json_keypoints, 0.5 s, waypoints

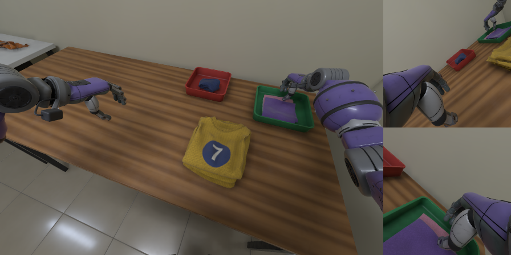R 707 -420 72, 21 -3 -98, 97 -13 21, 35, tips 15 22 124, 21 72 125, 4 72 125, -13 72 122. L 503 240 178, 19 -12 -97, -84 49 -23, 49, tips 15 -15 124, 21 -79 125, 3 -80 126, -13 -80 122. Base. Head 0 52. Camera 168 0 506, 62 0 -78, 0 -100 0
{"right": {"points": [682.4, -416.5, 189.6, 680.2, -417.0, 66.4, 734.0, -424.0, 78.0], "thumb": [15.1, 21.7, 124.3], "index": [21.2, 71.8, 125.0], "middle": [3.7, 72.4, 125.3], "ring": [-12.6, 72.3, 121.8]}, "left": {"points": [479.3, 254.1, 294.6, 473.4, 257.3, 169.8, 531.8, 223.3, 185.5], "thumb": [14.5, -15.0, 124.3], "index": [20.9, -79.0, 125.4], "middle": [3.5, -79.6, 125.7], "ring": [-12.8, -79.8, 121.8]}, "base": [0.0, 0.0, 0.000], "head": [0.000, 0.902]}

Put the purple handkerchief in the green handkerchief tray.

{"right": {"points": [663.6, -426.1, 221.5, 637.2, -427.2, 100.7, 694.1, -442.9, 102.9], "thumb": [15.1, 19.7, 124.3], "index": [21.3, 73.8, 125.0], "middle": [3.7, 73.6, 125.3], "ring": [-12.6, 74.2, 121.8]}, "left": {"points": [479.3, 254.1, 294.5, 473.3, 257.3, 169.8, 531.8, 223.3, 185.4], "thumb": [14.6, -14.8, 124.3], "index": [20.9, -78.7, 125.4], "middle": [3.5, -79.1, 125.6]}, "base": [-0.1, 0.2, 0.000], "head": [-0.002, 0.902]}
